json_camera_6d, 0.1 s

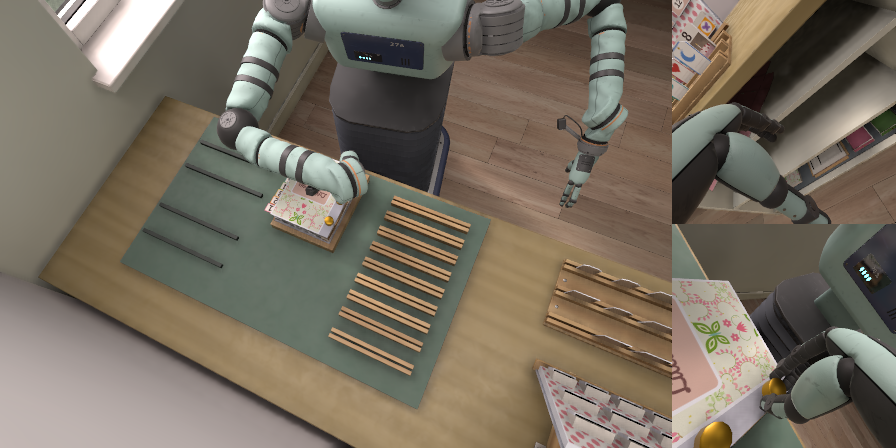R 33 -114 1096, 10 35 93, 9 -93 35, 14, tips 13 25 105, 18 52 106, 4 52 105. L 592 -97 1178, 10 37 92, 26 -91 33, 81, tips 13 10 103, 18 -89 104, 3 -90 105. Base. Camera 1832, -10 -37 -92
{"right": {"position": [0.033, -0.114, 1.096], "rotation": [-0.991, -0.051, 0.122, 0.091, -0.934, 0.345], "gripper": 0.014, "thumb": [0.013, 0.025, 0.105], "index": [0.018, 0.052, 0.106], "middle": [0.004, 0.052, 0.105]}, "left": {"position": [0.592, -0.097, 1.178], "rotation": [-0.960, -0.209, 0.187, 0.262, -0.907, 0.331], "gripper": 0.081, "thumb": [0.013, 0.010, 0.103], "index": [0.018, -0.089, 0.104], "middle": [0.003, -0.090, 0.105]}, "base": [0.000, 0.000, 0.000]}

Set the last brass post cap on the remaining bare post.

{"right": {"position": [0.033, -0.112, 1.100], "rotation": [-0.991, -0.051, 0.122, 0.090, -0.934, 0.345], "gripper": 0.000, "thumb": [0.015, 0.038, 0.101], "index": [0.017, 0.042, 0.103], "middle": [0.004, 0.049, 0.104]}, "left": {"position": [0.592, -0.096, 1.178], "rotation": [-0.960, -0.209, 0.187, 0.262, -0.907, 0.330], "gripper": 0.081, "thumb": [0.013, 0.010, 0.103], "index": [0.018, -0.089, 0.104], "middle": [0.003, -0.090, 0.105]}, "base": [0.000, 0.000, 0.000]}
